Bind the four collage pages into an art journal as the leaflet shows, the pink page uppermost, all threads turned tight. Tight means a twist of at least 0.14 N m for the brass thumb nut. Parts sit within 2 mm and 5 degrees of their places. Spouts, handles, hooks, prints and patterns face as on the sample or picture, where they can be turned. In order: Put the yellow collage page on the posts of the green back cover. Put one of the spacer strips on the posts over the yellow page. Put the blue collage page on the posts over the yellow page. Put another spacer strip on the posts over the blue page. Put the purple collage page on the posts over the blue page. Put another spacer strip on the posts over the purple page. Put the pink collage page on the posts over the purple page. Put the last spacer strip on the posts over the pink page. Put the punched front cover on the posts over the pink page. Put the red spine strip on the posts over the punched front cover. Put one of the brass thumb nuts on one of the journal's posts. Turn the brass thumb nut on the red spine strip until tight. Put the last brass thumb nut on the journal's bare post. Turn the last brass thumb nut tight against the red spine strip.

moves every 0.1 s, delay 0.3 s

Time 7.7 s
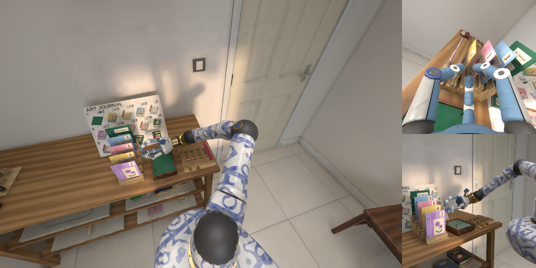C545 R428654377405514472471498596021t500481647i515509647m484509646e538598353

hold
R495500499
R489501497
R485502496499499501500
R484502496
R483502496
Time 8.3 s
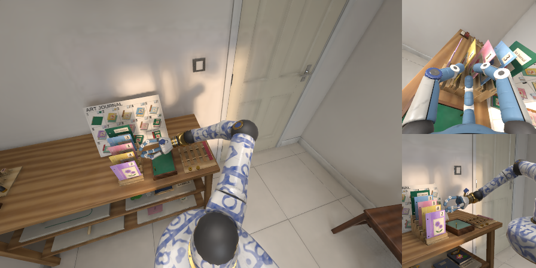C545 R427654377405514472471498596021t500481647i515509647m484509646e538599353

R484501495
R487501495
R489501496
R492501498
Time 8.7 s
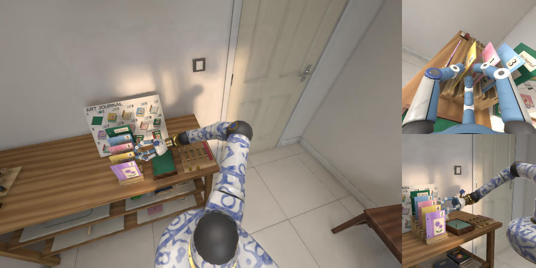C545 R420655375405513471470499595021t500481647i515509647m484509646e535601355

R494501499
R497500499
hold
hold
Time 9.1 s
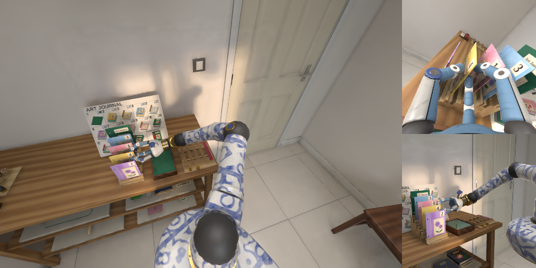C545 R416656374405513471470499595021t500481647i515509647m484509646e532603356

hold
Rt500509498i498499500m502499500
R500500500t500512496
Rt500512495
Rt500512495i499499500
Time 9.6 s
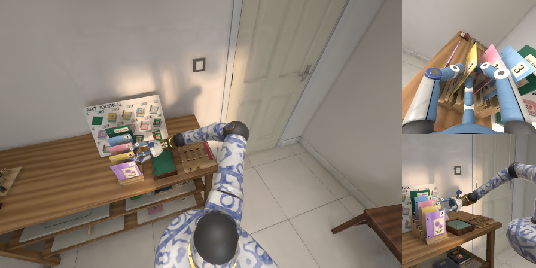C545 R415656374405513471470499596020t500482647i515509647m484509646e532603356

Rt500510496
Ri499498500m502499501
Ri499495499m502497501
Ri498492498m503495500
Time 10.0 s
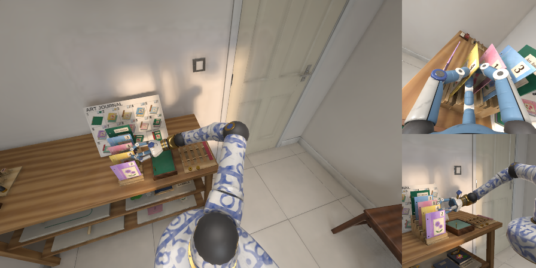C545 R415656374405513471470499596010t500494643i514509647m486509646e532603356

Ri498490498m503494499
Ri497489497m503493497
Ri496489496m500494497
hold
R500499500500501500500
R501497498500505500500e508496497
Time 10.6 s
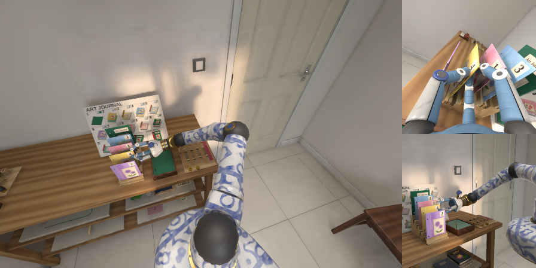C545 R415656374405513471471499596009t500495643i514508647m487508648e532603356

R501493497500509500500e516495494
R502489496499513500500e521496492
R502488496499515501500e526499490
R505487496500515501500e527503489
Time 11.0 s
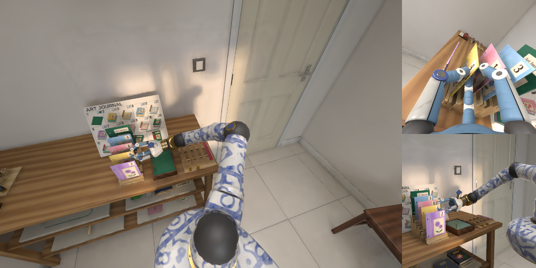C545 R415655373404513474473499596009t500494644i513508647m486507647e533602356

R510488498500514500500e530506487
R519489501500511500500e525494486
R527489505500507500500e519478485
R535489510500504500500e512466484
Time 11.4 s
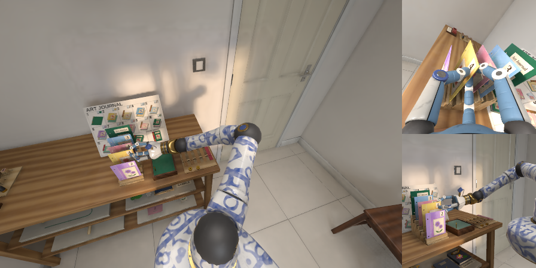C545 R416651372401513493493500600008t500495643i513507647m486508647e543602352

R541490513e511464482
R544491514499500500500e512471481
R542491514497499499500e511476482
R536492513492500497500e503473485
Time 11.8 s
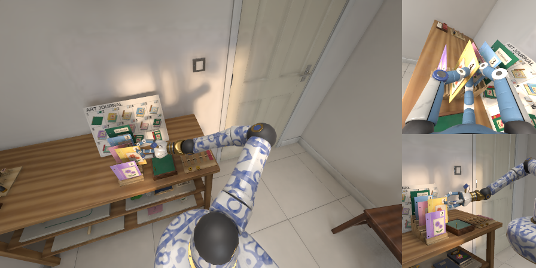C545 R427646375401514505505500600008t500495643i514507647m486508647e552594345

R530495512487500495500e494471489
R522497512482501493500e484470494
R516498511478501491500e482474496
R513501511476501490500e486484499
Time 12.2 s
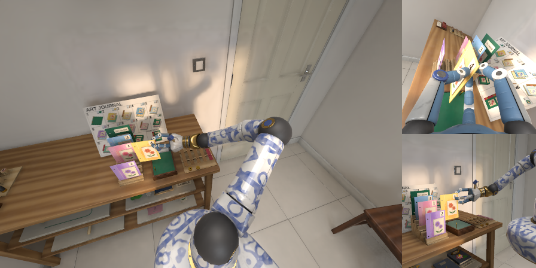C545 R444643380401516506507505600008t500495643i514507647m486508647e555582338

R512504511475502490500e489492502
R513508511474502490500e490497505
R512510510474502489500e490502508
R512514511474502489500e491508511
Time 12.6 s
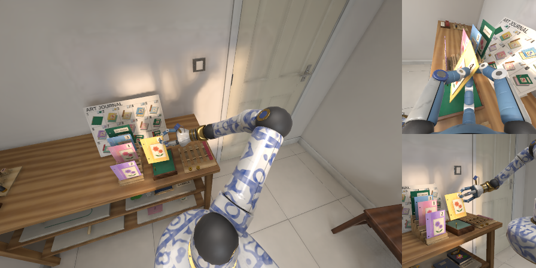C545 R452642385404528500510533594008t500495643i514507647m486508647e550572336

R512516511474502489500e492513513
R513519511474502489500e492518515
R512521511474502489500e492523517
R512524511474502489500e492529519
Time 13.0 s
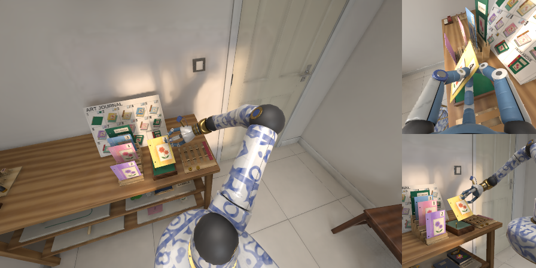C545 R458647389409540490519563575008t500495643i514506647m486508647e546573339

R512526511475503490500i500502500m501499500e493533519
R511527510476503490500i500503500e493537518
R510526509479502491500i499503499m501497499e492537516
R507520507484501493500m501494499e492529511
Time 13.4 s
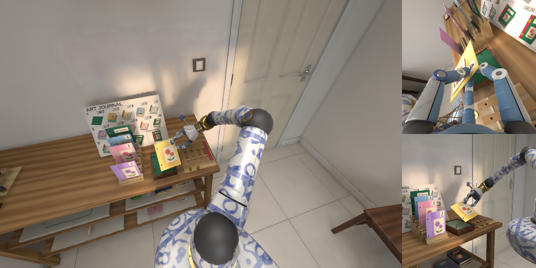C545 R463656393415546475532583546008t500495643i514506647m486508647e543582346

R505514505489501495500i499496498m502491498e492520508
R502507502i499492498m502490497e494508504
hold
hold
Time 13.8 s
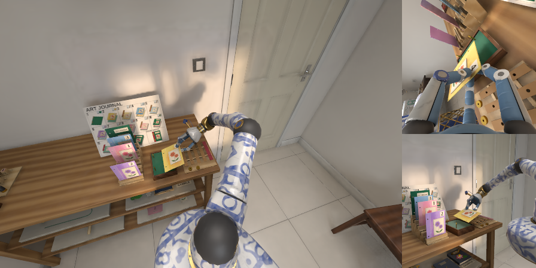C545 R468667397420547463543588518009t500497642i513512647m486510647e539597352

Ri499496501m500500499
Ri499494500
R496500500500500503500i499492500m501499499
R488501501500499507500i498491499m501496499
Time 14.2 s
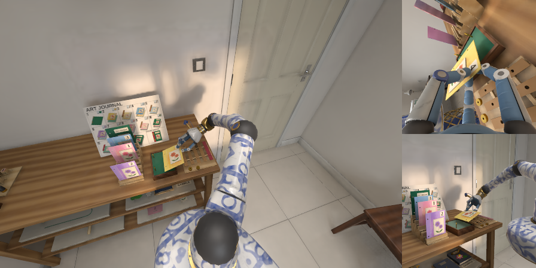C545 R468668397420547461545588514008t500496643i514510646m486508647e538599354

R481503501500498511500i498491498m501492499
R475504501501497512500i498493497m502490498
R475504501501498511500
R477503502500499507500
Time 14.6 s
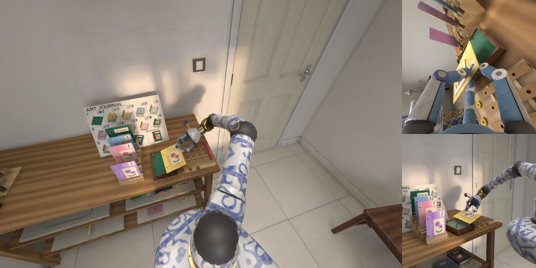C545 R466668397419543461541590514009t500496643i514507648m487511647e538602354

R482504501500499504500
R488504500e489503503
R494504500e492499502
R497504500500501500500e496499501
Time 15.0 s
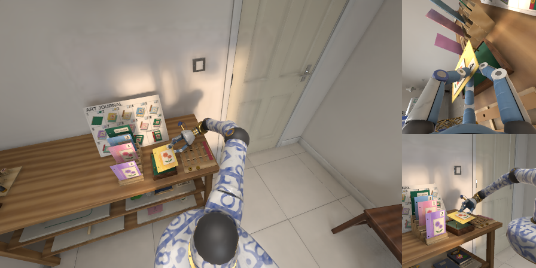C545 R456670398415531459527595516008t500495643i514506647m487509647e533611357

R499505500e496499501
R500507500
R500507500501500498500
R499508500501500497500
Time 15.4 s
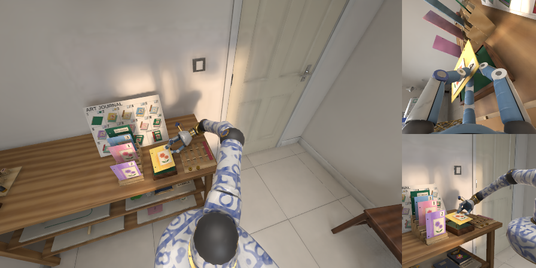C545 R453672398414530458525595517008t500495643i514506647m487509647e530613358

R499508499501500497500
R499509499501500497500
R500508500501500497500i499501499m500499499
R499506500501500497500
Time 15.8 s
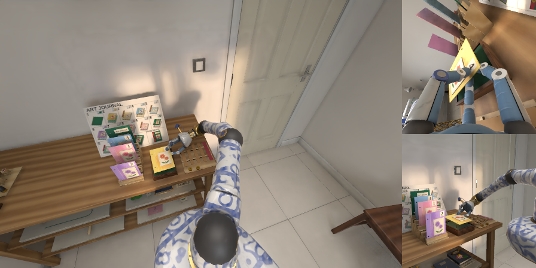C545 R452675398415532459527595517008t500495643i514507647m487508647e528613358

R499504500i500500499
Ri501497498m501496498
Ri501494498m502495498
Ri501492498m501496499
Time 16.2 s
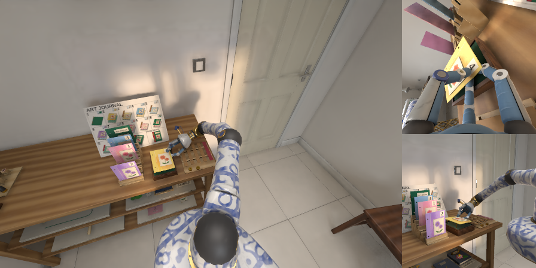C545 R452679398416536459531593518009t500496642i513511647m486510647e527614359

hold
R500499500
R500495500i499497501
R500491500i498495501
R500487500i498493500
R500486500i498491499e499486499
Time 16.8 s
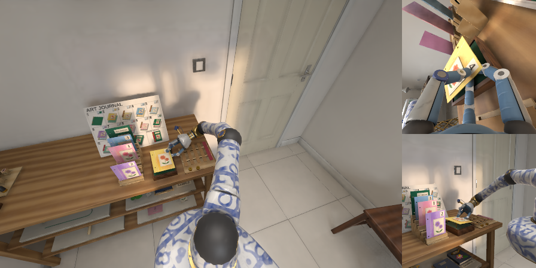C545 R452678398416536459532593518009t500496642i514510646m486509647e527613359

R500487500i498490497e499488499
R500489500i499491497
R500492500
R500495500
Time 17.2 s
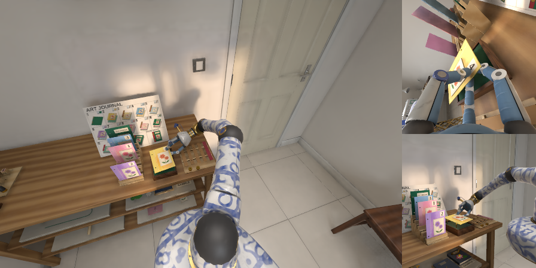C545 R452673398416537459532593518008t500496643i514508648m486510647e528609358

hold
hold
hold
R501500500497502498500
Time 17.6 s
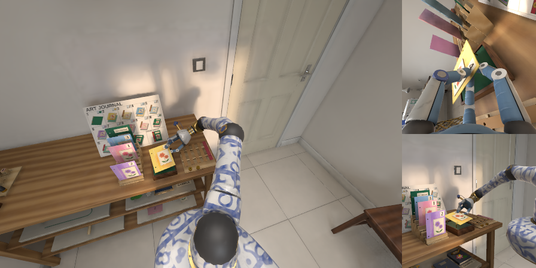C545 R452670398416537459532593518008t500496643i514506648m487510647e528606358

R501501500494504496500e506500498
R501501500493506495500
R501501501493506495500
R501501501495505495500
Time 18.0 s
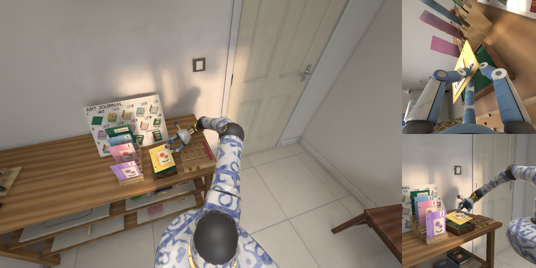C545 R452670398416537460534593515008t500496643i514506647m487510647e528606358

R501501500496503497500
hold
hold
hold
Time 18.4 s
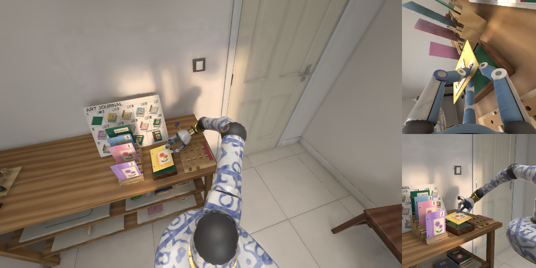C545 R453671398416539463541591504008t500496643i514506647m487510647e530605357

R499500500499501499500
R499501499497501499500
R500502499497500500500
R500503500498500500500
R500504500
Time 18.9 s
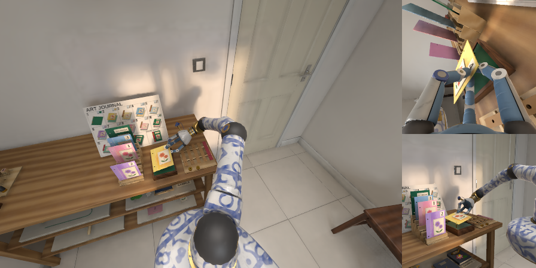C545 R453671399416539463542591502008t500496643i514506647m487511647e530604357

R500505499
R500505499
R500504500
R500503500
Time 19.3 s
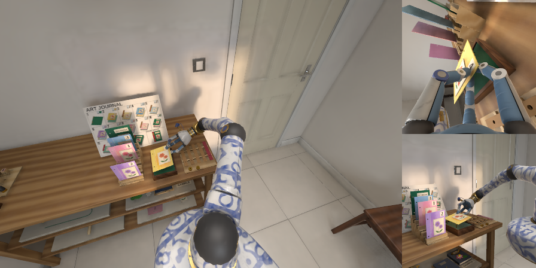C545 R453672398416539462542591499008t500496643i514506647m487511647e530606357

R500502500
hold
hold
hold
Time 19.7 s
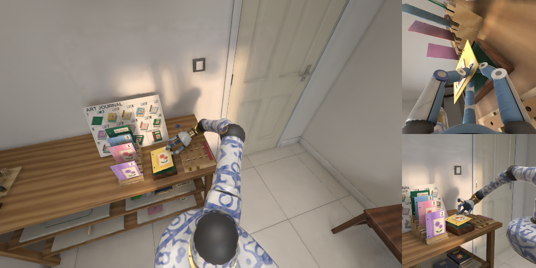C545 R453674398416538462542591499008t500496643i514506647m487511647e529607358

R500502500500500499500
R500505500500500498500
R499506499501500497500
R499506499501500496500
R499505500501500497500
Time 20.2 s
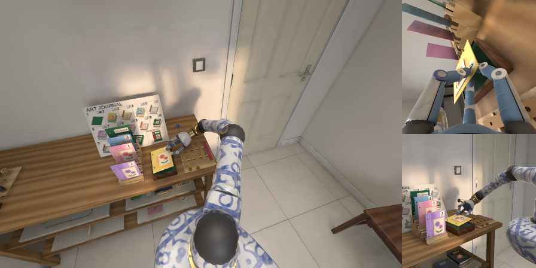C545 R452675398416539462542591499008t500496643i514506647m487511647e529607358

R499504500500500498500
hold
hold
hold
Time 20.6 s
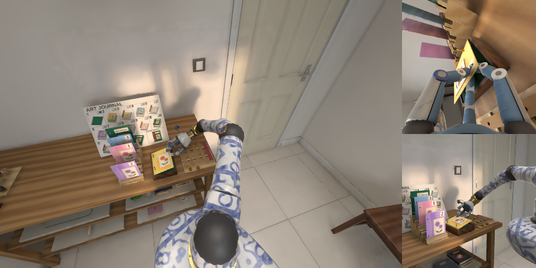C545 R452678398418543463546589500008t500496643i514506647m487511647e528607358

Rt500503498i500501499m500497499
Rt500501500i499500500m501500500
Rt500499500i501500500m499500500
Rt500498500i502500500m498500500
Rt500497500i503500500m497500500
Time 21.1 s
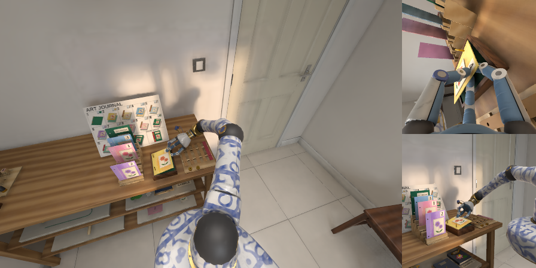C545 R452678398418544462547588500009t500495643i514507647m487511647e528607358

hold
Rm497501500
Ri502501500m499500500
R501500500
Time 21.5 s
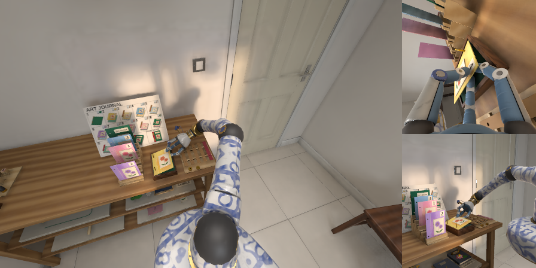C545 R452678398418544462547588500012t500493643i515507647m486512647e528607358

hold
R503500501
R505500501i501502500
R506500502
R507500502
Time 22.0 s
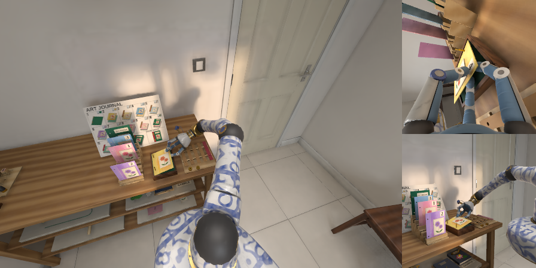C545 R452678398418544462547588500015t500492643i517507647m484512647e528607358

R508500502i501503501e507504498
R509500503500500499500e508505498
R509499503502500497500
R509498502503500494500i499499500
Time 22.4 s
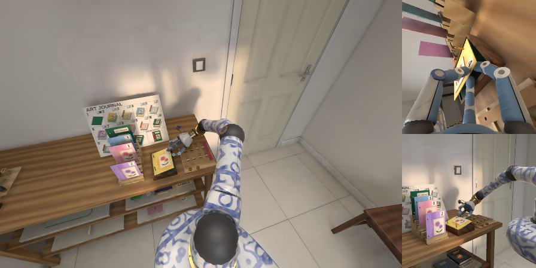C545 R455678399418544462547588500016t500492643i518507647m484512647e529607358

R511497500505500490500m501499500
R513495500508499484500t500498501m502499500e506470493
R514495499511499479500t500495502i498499500m502498500e507465491
R514495499512499476500t500493502i498500499m501497499e501461490
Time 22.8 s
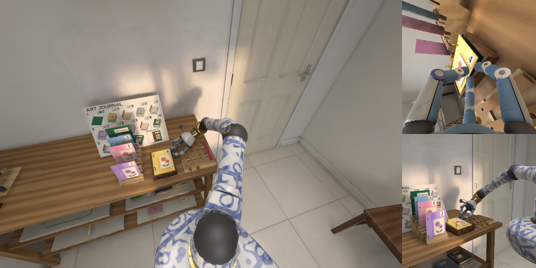C545 R459678400421550464553585503016t500492643i518509648m484512647e531606357

R514497499512499475500t500494502e494461490
R514500499513498474500m500498500e489463490
R514502498513498474500t500498501i499500500e485466490
R513503498513499474500e481469491
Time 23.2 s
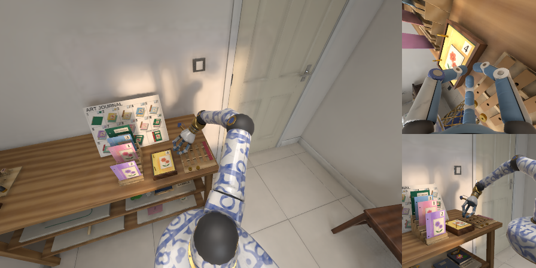C545 R466677399441576472575564515017t500486645i516508647m486510647e533592354

R512504498513499475500e479474492
R512504498512498477500e478480494
R509503499509499481500e482488496
R507502499507499486500e487494499
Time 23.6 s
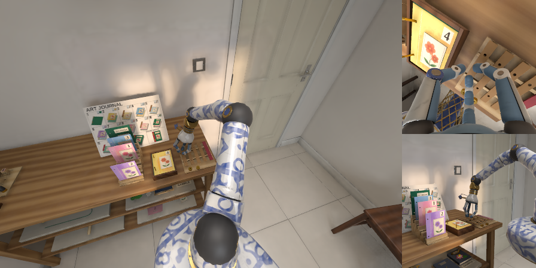C545 R473679399474596487593529525017t500484646i515508647m485509647e528578350

R504502500504500491500e493497500
R502501500502500496500e497499500
hold
hold
